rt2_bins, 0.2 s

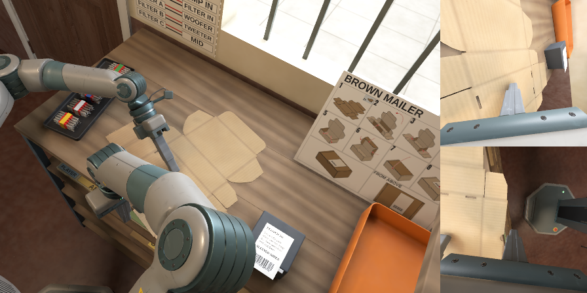R 410 60 20, -2 0 -100, -100 5 2, 0. L 596 91 16, -2 -73 -69, -5 -68 73, 0. Base. Camera 293 -301 888, 44 35 -83, 73 -68 10

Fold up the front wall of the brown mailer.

0 128 137 127 128 128 134 255 128 142 129 128 129 135 254 126 128 122
